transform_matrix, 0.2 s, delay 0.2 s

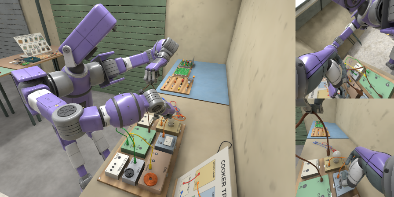R 448 219 194, -35 11 -93, 24 97 3, 14, tips 17 27 107, 17 68 108, 6 44 74, -10 40 66. L 358 237 333, 14 -25 -96, -2 97 -26, 0, tips 17 -39 107, 19 -52 108, 7 -45 63, -10 -43 56. Base. Camera 868 -306 694, -60 62 -50, 71 70 1
right matrix: -0.906 0.242 -0.347 0.448 0.216 0.970 0.113 0.219 0.364 0.027 -0.931 0.194; gripper: 0.014; thumb: 0.017 0.027 0.107; index: 0.017 0.068 0.108; middle: 0.006 0.044 0.074; ring: -0.010 0.040 0.066
left matrix: -0.990 -0.016 0.139 0.358 -0.051 0.966 -0.253 0.237 -0.130 -0.257 -0.958 0.333; gripper: 0.000; thumb: 0.017 -0.039 0.107; index: 0.019 -0.052 0.108; middle: 0.007 -0.045 0.063; ring: -0.010 -0.043 0.056
base: 0.000 0.000 0.000

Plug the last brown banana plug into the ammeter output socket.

right matrix: -0.799 0.512 -0.314 0.449 0.471 0.859 0.202 0.201 0.373 0.014 -0.928 0.225; thumb: 0.018 0.026 0.106; index: 0.018 0.068 0.107; middle: 0.007 0.043 0.074; ring: -0.010 0.040 0.065
left matrix: -0.990 -0.013 0.141 0.359 -0.048 0.967 -0.252 0.236 -0.133 -0.256 -0.957 0.333; thumb: 0.017 -0.044 0.104; index: 0.020 -0.047 0.105; middle: 0.007 -0.045 0.064; ring: -0.010 -0.042 0.056
